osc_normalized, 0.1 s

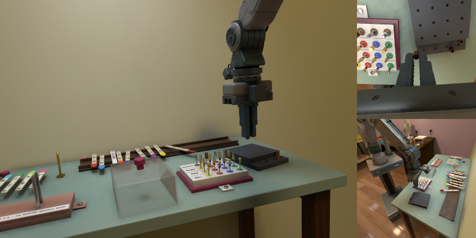R 599 111 90, 0 0 -100, 53 -85 0, 8. Camera -25 176 232, 97 16 -16, 15 -99 -8

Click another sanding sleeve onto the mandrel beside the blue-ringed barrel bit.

[-0.028, 0.122, 0.002, 0.000, -0.002, -0.051, 0.87]
